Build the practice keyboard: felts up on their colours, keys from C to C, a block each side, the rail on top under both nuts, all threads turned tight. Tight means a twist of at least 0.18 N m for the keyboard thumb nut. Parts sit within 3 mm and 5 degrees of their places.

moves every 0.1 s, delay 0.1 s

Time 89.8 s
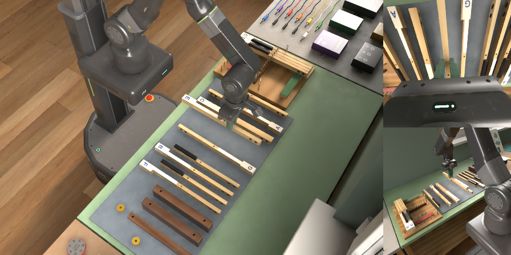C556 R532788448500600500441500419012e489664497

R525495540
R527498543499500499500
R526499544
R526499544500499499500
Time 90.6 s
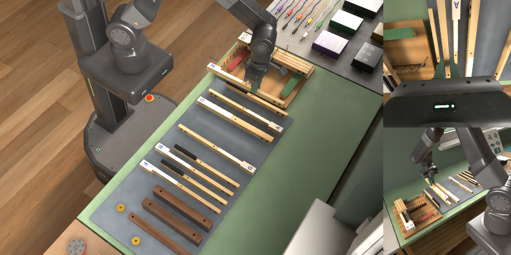C556 R557786488502600498442499419012e496663519

R527498544500499498500
R526499544
R526499544500500499500
R526499544
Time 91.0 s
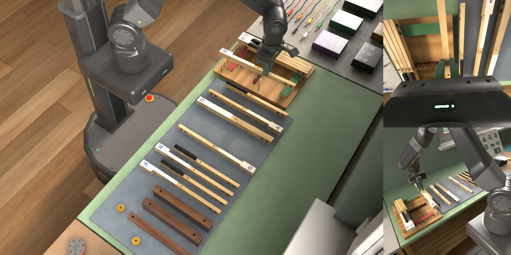C556 R569786508503600497442499418012e501665529

R526499543500500499500
R525500540
R520501533500500499500
R514504525
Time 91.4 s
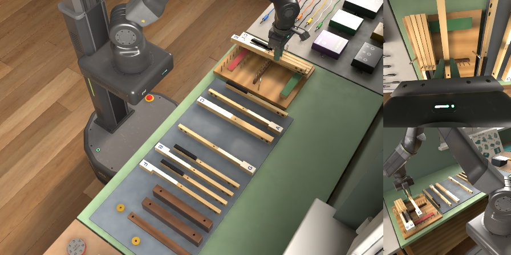C556 R580786526504600497442499419012e507670538

R509509516
R505513509
R502508504
hold
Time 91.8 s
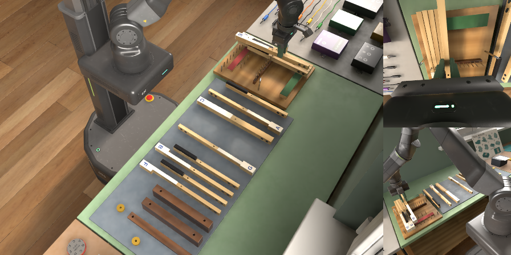C556 R584791531504600497442500419012e510673540

hold
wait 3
R498499499
hold
hold
